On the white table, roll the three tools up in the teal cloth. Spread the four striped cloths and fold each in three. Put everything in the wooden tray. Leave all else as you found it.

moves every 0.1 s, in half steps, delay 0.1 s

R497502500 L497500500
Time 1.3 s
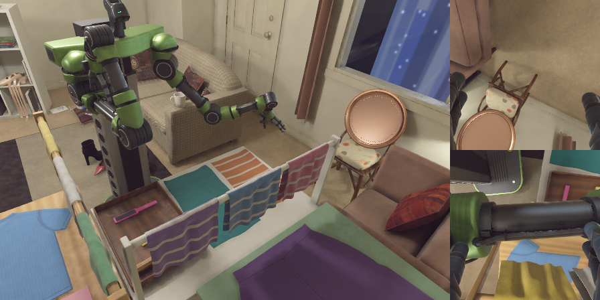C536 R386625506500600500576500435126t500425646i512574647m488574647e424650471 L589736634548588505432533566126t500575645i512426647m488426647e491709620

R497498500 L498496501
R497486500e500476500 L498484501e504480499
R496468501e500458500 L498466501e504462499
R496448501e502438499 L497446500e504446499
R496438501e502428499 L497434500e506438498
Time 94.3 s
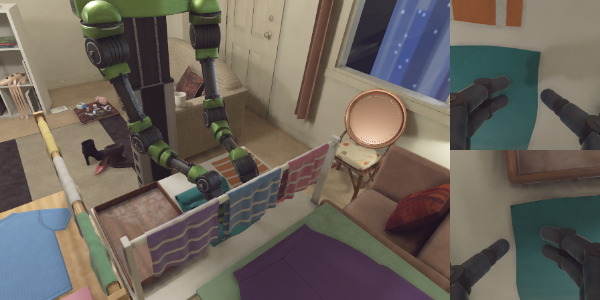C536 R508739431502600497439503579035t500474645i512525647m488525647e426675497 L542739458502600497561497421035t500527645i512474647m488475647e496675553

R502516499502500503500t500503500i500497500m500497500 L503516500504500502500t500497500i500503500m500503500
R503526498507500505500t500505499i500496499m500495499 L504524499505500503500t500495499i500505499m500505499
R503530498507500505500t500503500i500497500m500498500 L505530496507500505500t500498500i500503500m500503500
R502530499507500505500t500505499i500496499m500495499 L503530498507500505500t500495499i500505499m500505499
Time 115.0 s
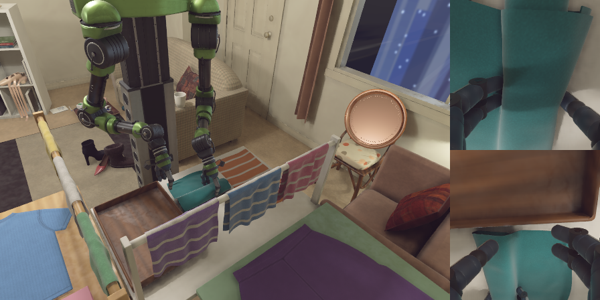C536 R445723486505600493439508579060t500461646i512538647m488538647e354673540 L496745502503600495561494421059t500545645i512470647m488468647e481682604

Li500506500m500506500
Lt500499501
Lt500499500i500506499m500506499
Lt500499500i500507499m500507499
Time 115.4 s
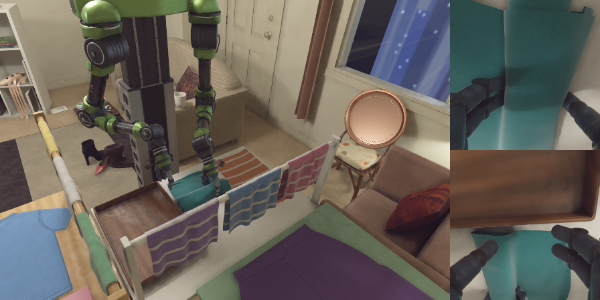C536 R445723486505600493439508579060t500461646i512538647m488538647e354673540 L496745502503600495561494421059t500547646i512472647m488471647e481682604

Lt500500499
Li500506499
Lt500499500i500506499m500506499
Li500506500m500506500
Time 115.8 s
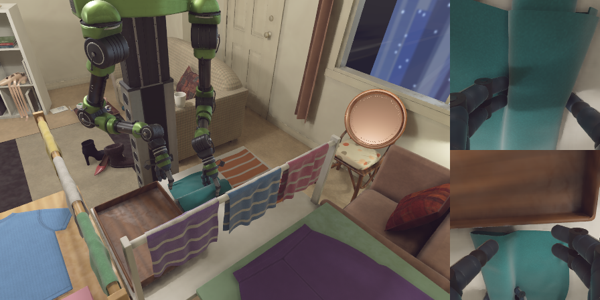C536 R445723485505600493439508579060t500461646i512538647m488538647e354673540 L496745502503600495561494421059t500550645i512475647m488474647e481682604

hold
Lt500498501i500506500m500506500
Li500508499m500508499
Lt500499501i500508499m500508499
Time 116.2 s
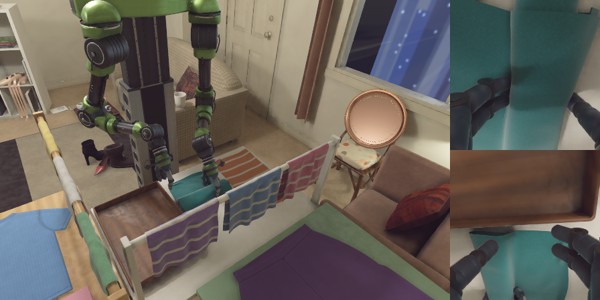C536 R445723486505600493439508579060t500461646i512538647m488538647e354673540 L496745502503600495561494421058t500553645i512478648m488477648e481682604

Lt500499500i500508499m500508499
Lt500499500i500508499m500508499
Lt500499500i500508499m500509499
Li500509499m500509499
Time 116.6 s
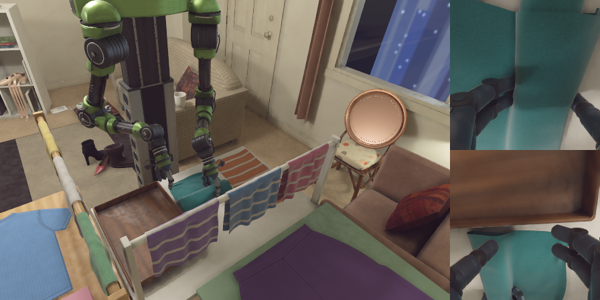C536 R445723486505600493439508579060t500461646i512538647m488538647e354673540 L496745502503600495561494421058t500557645i512482648m488481648e481682604

Lt500498501i500509499m500509499
Lt500498500i500509498m500505498
Lt500491501i500508496m500508496
Lt500483501i500512495m500512495
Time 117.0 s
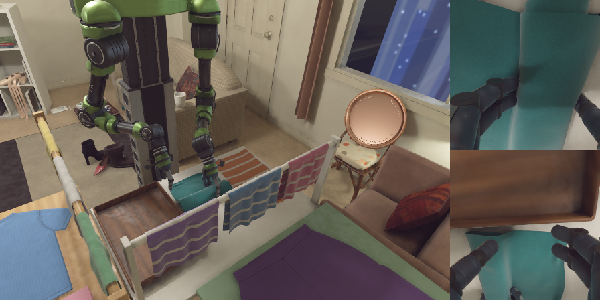C536 R445723486505600493439508579060t500461646i512538647m488538647e354673540 L496745502503600495561494421057t500559645i512486648m488484648e481682604

Lt500476501i500515493m500515494
hold
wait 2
R502500503499500498500 L500500503505500503500
R505498503t500499500i500502500m500502500 L500498500511500507500
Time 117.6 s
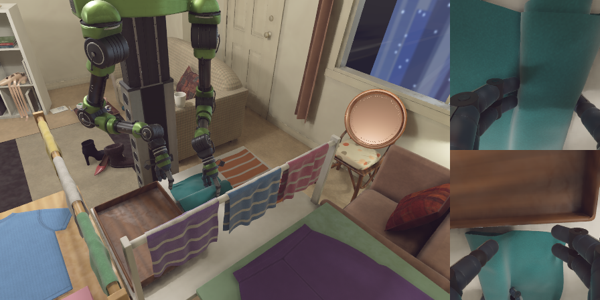C536 R445723486505600493439508579060t500461646i512538647m488538647e354673540 L496745501503600495561494421055t500557645i512486647m488485647e481682604

R511496504498500497500 L500492500516500510500
R515496503496500498500t500498500 L502490499520500515500
R518496506495500497500 L502486499524500517500
R519494508495500497500t500498500i500502500m500502500 L502486499525500519500
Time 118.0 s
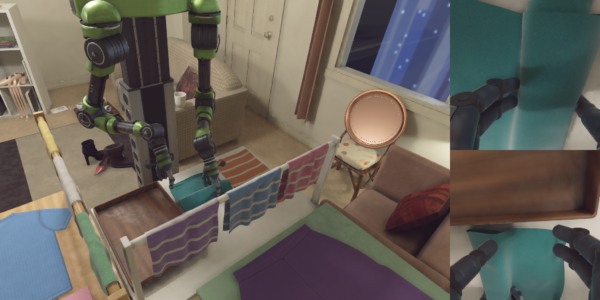C536 R447722486507599492439510579063t500460646i512539647m488539647e354673538 L496743501497600503561504421055t500558645i512486647m488486647e480683598

R518494506495500497500 L501486502525500519500
R518494506495500497500 L500486503525500519500
R516494508 L498486504525502519500
R516494508496500495500 L500486500525502519500
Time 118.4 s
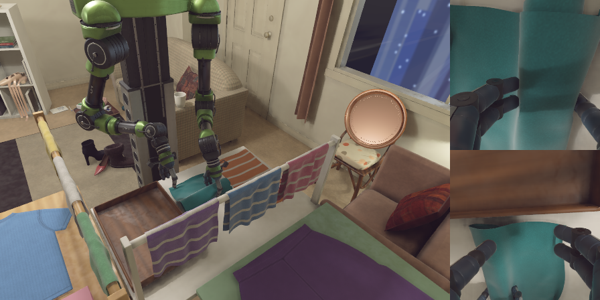C536 R450721486508599489439513578065t500458646i512541647m488541647e354674535 L496741501488598515561520423054t500558645i512486647m488487647e481684592

R516496508 L500488500525500519500
R516496508496500495500 L502488499523500520500
R516496508496500498500 L500488500522500518500
R516494508495500497500 L500488500524500517500
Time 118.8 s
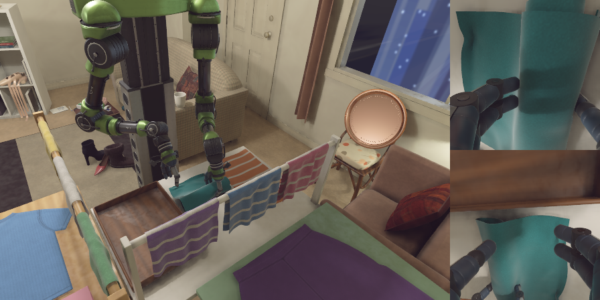C536 R453720488510599487440516578066t500458646i512541647m488541647e354674533 L496738502477592530557538427054t500557645i512486647m488486647e483683582

R516494508 L500488500524500517500
R516496508495500497500 L500488500525500519500
R518496506 L500490500525500519500t500479500
R517496505495500497500 L498490501525500519500
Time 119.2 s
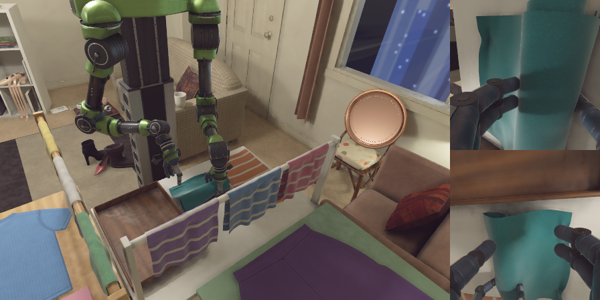C536 R456719488512598485440519578066t500458646i512541647m488541647e355675530 L495736502467585542552553433053t500557645i512486647m488486647e485682573

R515496506 L500492503524500517500
R515496506495500497500 L500492503522500518500
R516494508 L500494503522500518500
R516494508495500497500 L498494501523500520500
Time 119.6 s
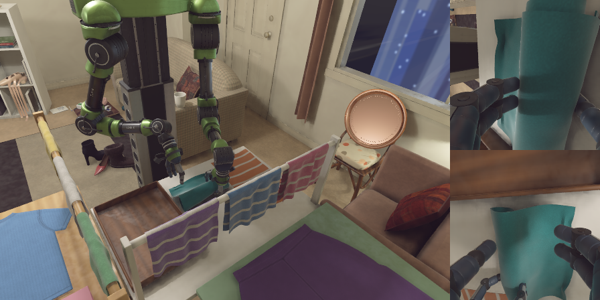C536 R458718489513598483440522577066t500458646i512541647m488541647e356676528 L495735502459575552546566441053t500557645i512486647m488486647e487681566

R516494508 L500494500525502519500
R516496508498500497500 L498494501525502519500
R516496508498500497500 L500494503524502517500
R516496508496500495500 L500496503522500518500
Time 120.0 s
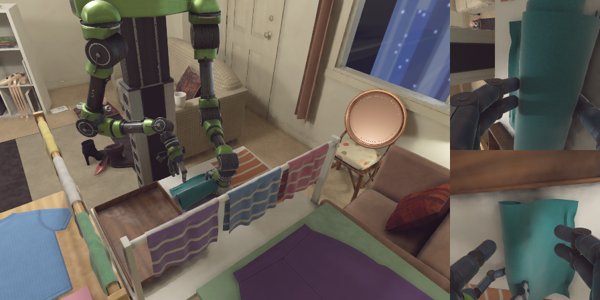C536 R461716490515597481441524577066t500458646i512541647m488541647e357676526 L495733502452562562538579451053t500557645i512487647m488486647e490678558

R516496508495500497500 L501496502522500518500
R516494508495500497500 L500498503524500517500
R516494508 L500498500524500517500
R516494508496500498500 L498498501524500517500
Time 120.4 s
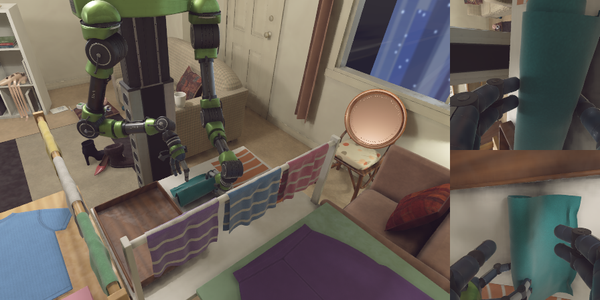C536 R463716490517596479441527576066t500458646i512541647m488541647e358677525 L495732503447550569531587461053t500557645i512487647m488487647e493676553

R515496506496500498500 L498498501523500520500
R516496508495500497500 L498500501522500518500
R513496507 L500500503520500515500
R511498507498500497500 L500500500514500512500
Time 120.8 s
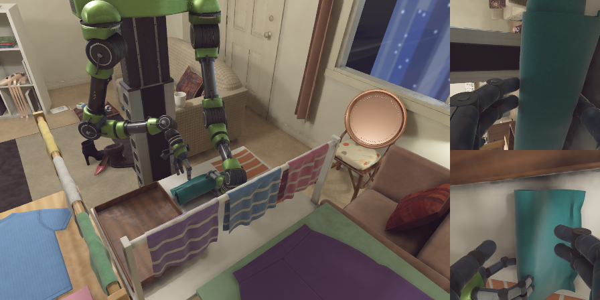C536 R466714491518595476442530576066t500458646i512541647m488541647e361678523 L494732503442532575520595474053t500557645i512487647m488487647e497670543

R505500503 L501500502509500508500
R502500503
hold
hold
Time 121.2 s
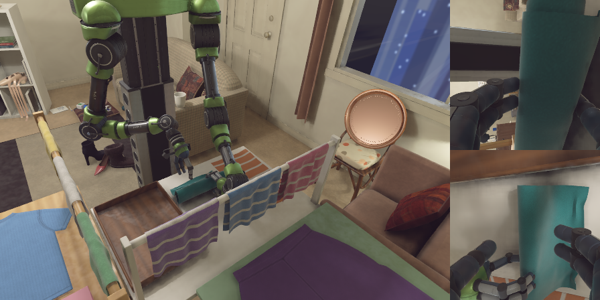C536 R467714492519595476442531575066t500458646i512541647m488541647e361678523 L494731503441525577516597480053t500557645i512487647m488487647e498668539

hold
hold
hold
R500502503
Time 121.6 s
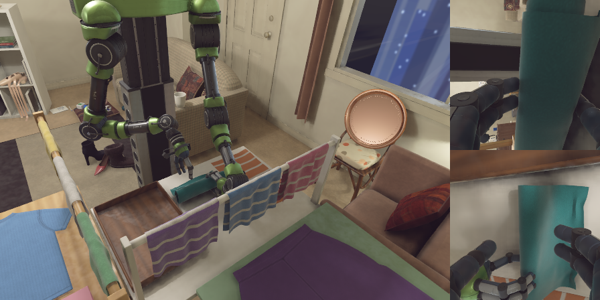C536 R467714492519595476442531575066t500458646i512541647m488541647e361678523 L494731503441525577516597480053t500557645i512487647m488487647e498668539

hold
hold
hold
hold
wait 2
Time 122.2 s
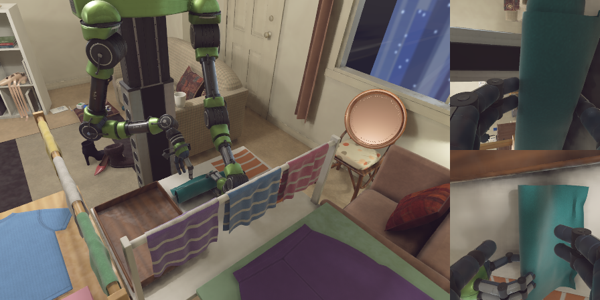C536 R467714492519595476442531575066t500458646i512541647m488541647e361678523 L494731503441525577516597480053t500557645i512487647m488487647e498668539

hold
R505508503
R512516506501500502500
R519528508
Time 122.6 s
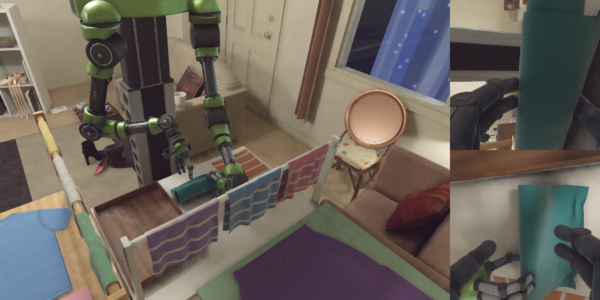C536 R468714492519595476442531575066t500458646i512541647m488541647e362678522 L494731503441525577516597480053t500557645i512487647m488487647e498668539

R525538509504500502500 L500502500t500482500i500511496m500511496
R526544507505500503500 Lt500487498i500510498m500510498
R527546504505500503500 Lt500487498i500511498m500509499
R521548501 Lt500487498i500512497m500509498
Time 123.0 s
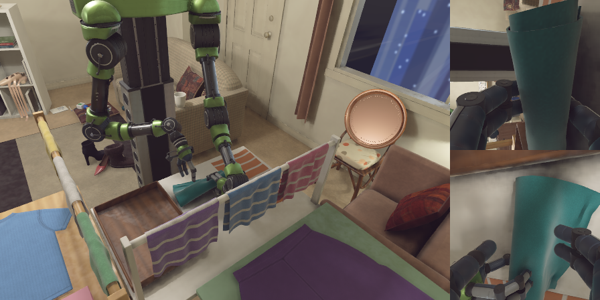C536 R472720493517596478441528576066t500458646i512541647m488541647e366680522 L494731503441526577516597480024t500540645i512498644m488500643e498668539

R519550498502500503500 Lt500486498i500513496m500510497
R515552496 Lt500485498i500514495m500511496
R512552496
R512552496 Lt500484497m500511495
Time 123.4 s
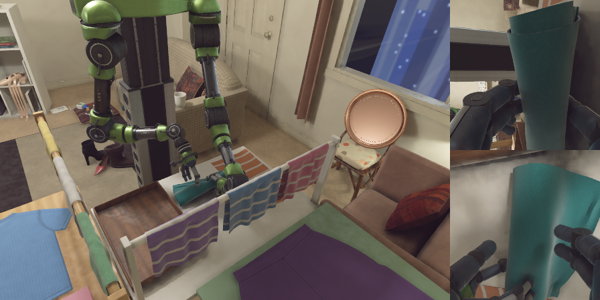C536 R475728492516597479441526576066t500458646i512541647m488541647e370681523 L494731503441526577516597480023t500540645i512499647m488501645e498668539

R511552494 Lt500483497
R509546495
R506538495
R503524498
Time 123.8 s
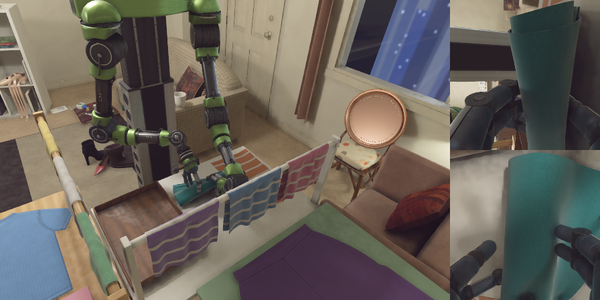C536 R476735491515597479441526576066t500458646i512541647m488541647e371681523 L494731503441526577516597480023t500541645i512499647m488502645e498668539

hold
hold
Ri500499499
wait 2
Rt500505500i500495500m500495500
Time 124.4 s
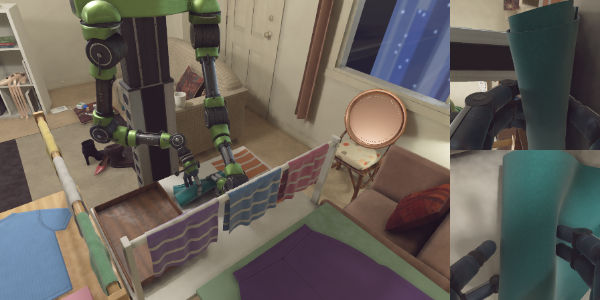C536 R477738491516597479441526576066t500458646i512541646m488541647e372681523 L494731503441526577516597480023t500541645i512499647m488502646e498668539

hold
Rt500505500m500495500
Rt500505500i500495500m500495500
Rt500505500i500495500m500495500
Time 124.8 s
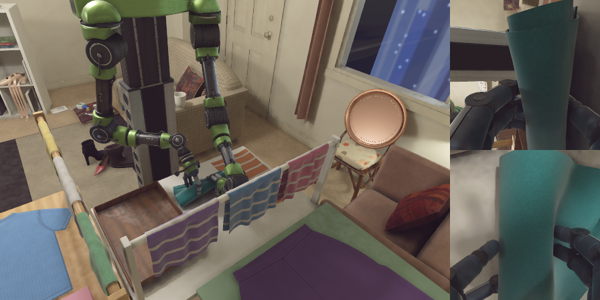C536 R477738491516597479441526576057t500464646i512538646m488536647e372681523 L494731503441526577516597480023t500541645i512499647m488501646e498668539

Rt500505500i500495500m500495500
Rt500505500m500495500
Rt500501500i500495500m500494500
hold
Rt500501499i500499500m500494499
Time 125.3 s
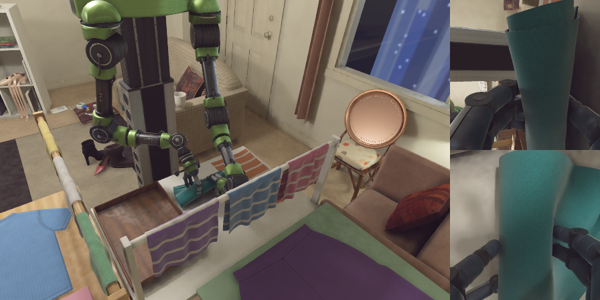C536 R477738491516597479441526576055t500463646i512537647m488535647e372681523 L494731503441526577516597480023t500541645i512499647m488501646e498668539

Rt500501499m500494499
Rt500501500i500501500m500494499
Rt500504500i500497500m500496499
Rt500511498i500492499m500491498 Li500514493
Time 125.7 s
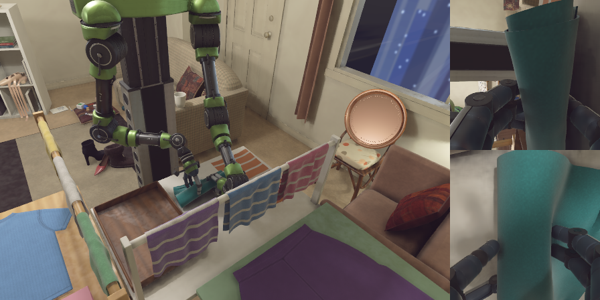C536 R477738491516597479441526576056t500463646i512536647m488534647e372681523 L494731503441526577516597480023t500541645i512499647m488501646e498668539

Rt500517496i500487498m500486497
Rt500518496i500486498m500485497
Rm500485497
Rt500516497i500486498m500485497
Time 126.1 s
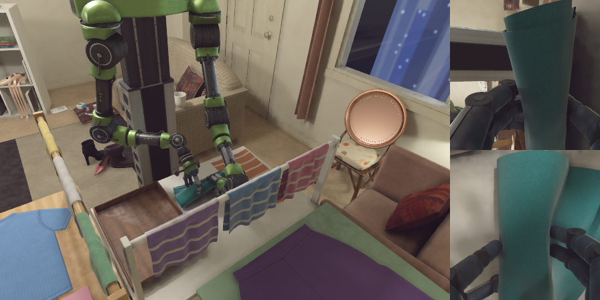C536 R477737491516597479441526576051t500466645i512534647m488533647e372681523 L494731503441526577516597480023t500541645i512499647m488502645e498668539

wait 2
Rm500485497 Lt500485498i500509495m500505497
Lt500492499i500488500m500485502
Lt500501500i500469501m500463502
Rt500517497 Lt500505500i500466500m500458501
Rm500485497 Lt500506501i500471500
Lt500503501i500481499m500483499
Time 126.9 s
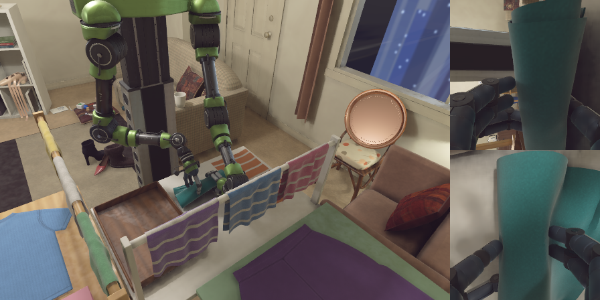C536 R477737491516597479441526576050t500466645i512533647m488533647e372681523 L494731503441526577516597480059t500545645i512470648m488467648e498668539

Ri500487497
Rt500516496
Lt500497500
Rm500485497
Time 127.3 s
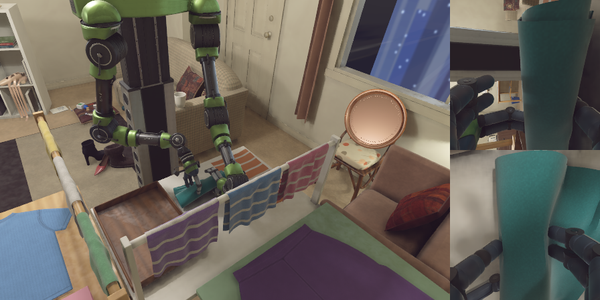C536 R477737491516597479441526576049t500467645i512533646m488533647e372681523 L494731503441526577516597480075t500549646i512457647m488456647e498668539

Lt500496500
Lt500495500
hold
Lt500495500
hold
Lt500495500
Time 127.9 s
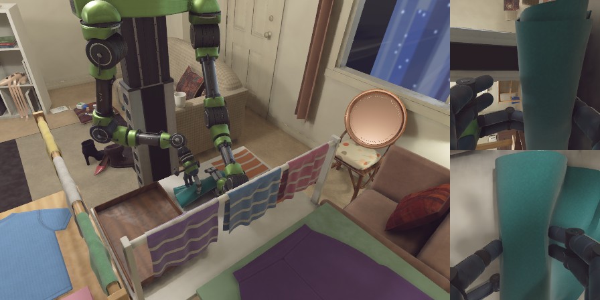C536 R477737491516597479441526576049t500467645i512533646m488533647e372681523 L494731503441526577516597480073t500546646i512456647m488456647e498668539

Li500499500m500499500
L502500496496500498500
L507498489493500495500t500498500i500497500m500497500
L514496482489500493500
L521494475487500490500t500500499i500496500m500496500
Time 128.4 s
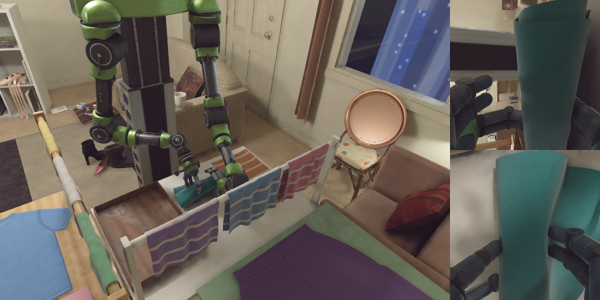C536 R477737491516596479441526577049t500467645i512533646m488532647e372681523 L495731502442528576517596478075t500547646i512454647m488454647e498668540

L526492472483500488500t500500499
L528490470482500486500t500501500i500497500m500497500
L528488470482500486500t500501500
Rt500516497i500488498m500485497 L526486472482500486500t500502500i500497499m500497499
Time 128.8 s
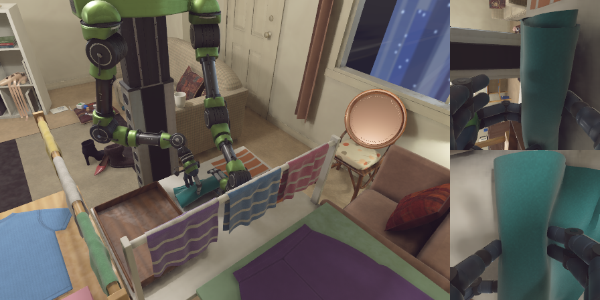C536 R477738491516597479441526577037t500473643i512527645m488528646e372681523 L500730497444539573524592469082t500550645i512451647m488451647e499669540

Rt500513497i500490498m500486497 L529484475479500483500t500502500m500498500
Rt500509498i500491499m500490498 L534484475475500481500t500503500i500498500m500498500
Rt500507499i500492499m500492499 L541482478471500477500
Rt500506499i500493499m500493499 L551478480467500475500i500499500m500499500
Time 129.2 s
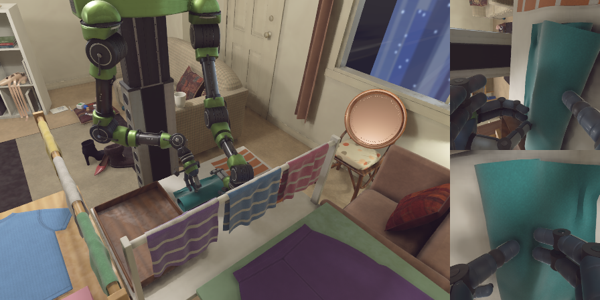C536 R477738491516597479441526576010t500488640i512515643m488513643e372681523 L505727493448554567533584458087t500552645i512449647m488449647e498670543

Rt500495505i500502503m500502503 L547480488470500478500t500501500i500499500
Rt500495505i500502503m500502503 L533486494480500485500
Rt500496504i500501503m500501503
Rt500502501i500497501m500498501 L504498499498500497500
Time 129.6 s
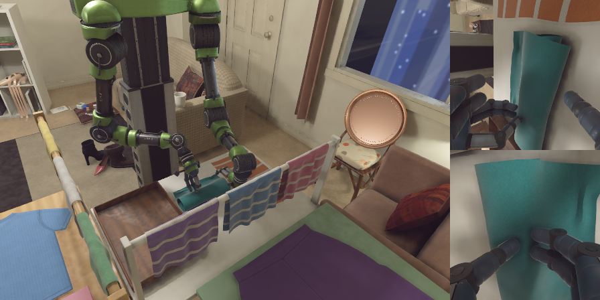C536 R477738491516597479441526576013t500484645i512516646m488513646e372681523 L511725491454567559541574447088t500553645i512448647m488448647e497673548

Rt500504500i500496500m500496500
Rt500504500i500495500m500495500
Rt500504500i500495500
Rt500504500i500495500m500495500
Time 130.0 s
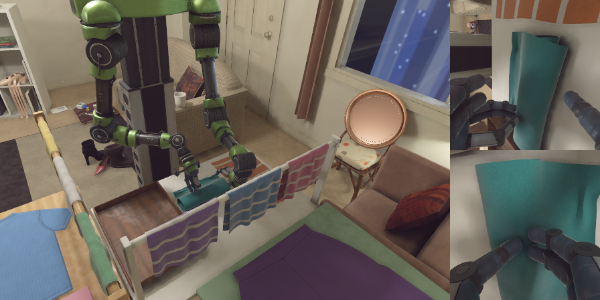C536 R477738491516597479441526576005t500488645i512512647m488509647e372681523 L512725491455567559541574447088t500553645i512448647m488448647e497673548

Rt500499500i500501500m500501500
R500498503t500495500i500505500m500507500 L501500504498500497500
R498492504501500502500t500498500i500501500m500505500 L502496509493498495500t500501500i500499500m500499500
R494484505t500493500i500506500m500508500 L504490515488498489500
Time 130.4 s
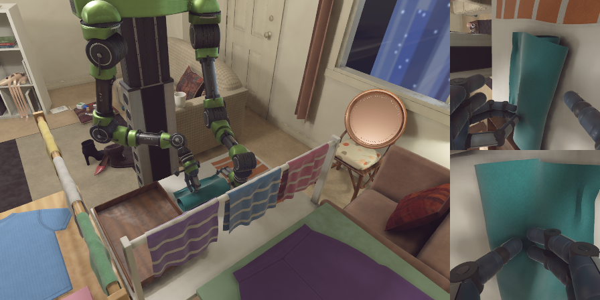C536 R477737491516597479441526577008t500487645i512512647m488512647e372681523 L512725491455568558542573446088t500553645i512448647m488448647e497673548

R492478506504500502500t500498500i500502500m500502500 L505486522483496485500t500501500m500498500
R489474506505500503500t500493500i500507500m500507500 L506482526479496481500t500502500i500499500
R489472506507500505500t500498500i500503500m500502500 L504482528478496479500i500498500
R487472503t500493500i500507500m500507500 L502484529477496477500m500498500
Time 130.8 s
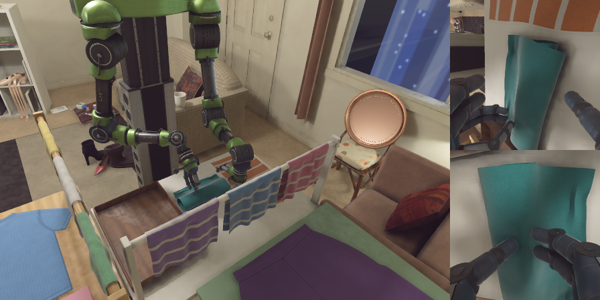C536 R475733492514597482441523577019t500481645i512517647m488518647e371681523 L513722494461578549550563440091t500555645i512447647m488447647e494677557

R487474503505500503500t500498500i500502500m500502500 L502486529478496479500t500501500i500498500
R486476498505500503500t500493500i500507500m500507500 L502488529478496479500t500501500
R487476500507500505500t500498500i500502500m500502500 L500490528478496479500t500502500m500499500
R488478497507500505500t500493500i500507500m500507500 L500496528477496480500i500499500
